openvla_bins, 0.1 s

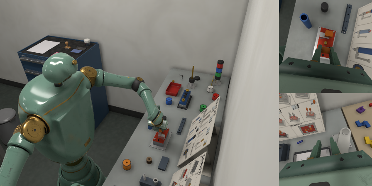R -98 549 951, 71 69 15, -37 55 -75, 29. L 128 224 1437, 20 47 86, 93 20 -32, 25. Base. Camera 1157, -4 -81 -59

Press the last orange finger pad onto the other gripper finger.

128 128 128 128 128 128 68 128 129 129 128 128 128 0 128 128 128
